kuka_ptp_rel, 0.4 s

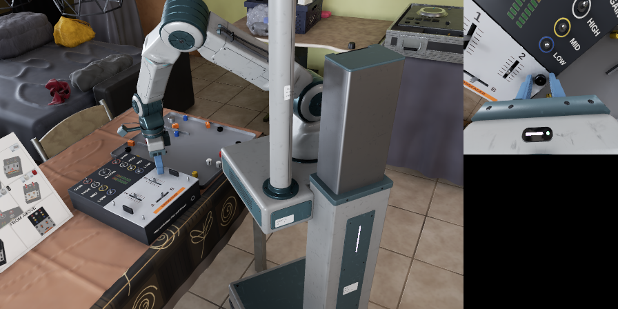R joints -91 48 -41 116 54 37 109, 295 384 90, 0 0 -100, 99 -11 0, 35. Torso joints 548. Base. Camera -800 528 842, 78 -28 -56, -37 -93 -6

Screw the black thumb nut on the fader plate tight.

PTP_REL {A1 7.67, A2 -3.92, A3 10.38, A4 0.09, A5 -11.81, A6 -5.88, A7 -40.37}
